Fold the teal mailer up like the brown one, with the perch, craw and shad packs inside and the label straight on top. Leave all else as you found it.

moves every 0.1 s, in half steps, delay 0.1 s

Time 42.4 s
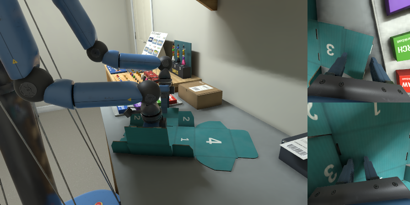C522 R494612413504598521516479596030e415540387 L506612487496598478517522596063e431534495

L496464478484500503500
L497434482486500501500
L495418465490500497500
L492410447497500490500
L488418429503500482500
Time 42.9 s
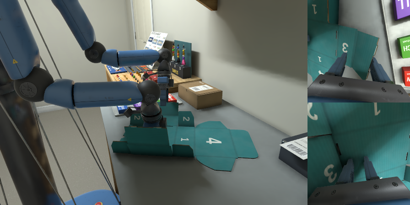C522 R494612413504598520517479596030e415540387 L505599480496594466517534593064e428536495

L485432414506498480500
L485450410509498485500
L488468423509500493500
L501498486496502502500
L514530553479502510500
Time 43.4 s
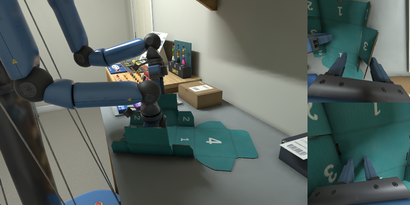C522 R494612413504598521516479596030e415540387 L501582460510596473520525595064e418538489

L518556574468502521500
L515566561465504529500
L507550517468502523500
L499524464473500514500
L489492435486500499500
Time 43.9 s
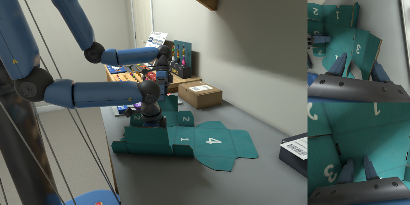C522 R494612413504598520517479596030e415540387 L503594470491584446514554583064e430535495

L486462427501500488500
L484460422513500485500
L486474421519498488500
L489492419517498493500
L490506421510500499500
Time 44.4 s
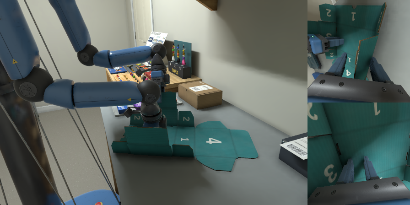C522 R494612413504598521516479596030e415540387 L499587450500588452519547586064e420538489

L490520425506500504500
L493528433503500508500
L495522457499500508500
L499510484
hold
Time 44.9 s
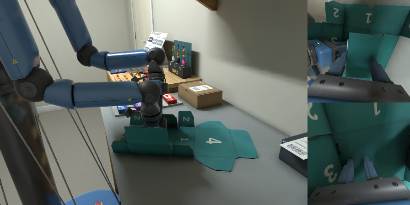C522 R494612413504598521517479596030e415540387 L497592434496590457517543588063e423537485

L502500500500500500500
hold
hold
L509484539502500494500
L516472580507498489500
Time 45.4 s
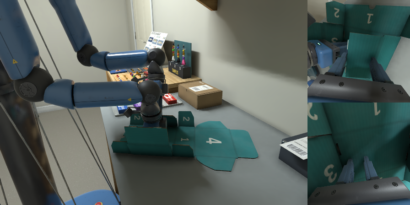C522 R494612413504598521517479596030e415540387 L497592435497590457517543588063e422537486

L518486598511498491500
L518508596514500499500
L517526586511500507500
R502512502 L508534573509500509500
R502502500 L461522563522502504500
